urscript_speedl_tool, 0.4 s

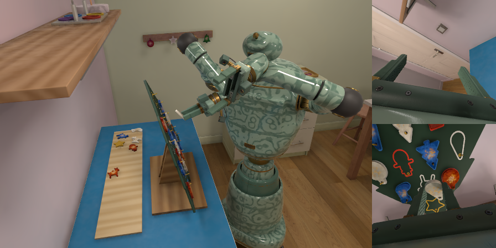R -23 499 959, -92 33 -21, 19 -9 -98, 34. L 70 300 683, -72 16 -68, -11 94 33, 110. Base. Camera 862, -2 49 87, 100 4 0

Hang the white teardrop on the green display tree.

speedl(in_tool([0.138, 0.150, 0.066, 0.16, -0.63, 0.17]), a=5) # right
rq_move(255) # right
speedl(in_tool([-0.001, 0.000, 0.000, 0.00, 0.00, 0.00]), a=5) # left
rq_move(0) # left
set_base([0.000, 0.000, 0.000])
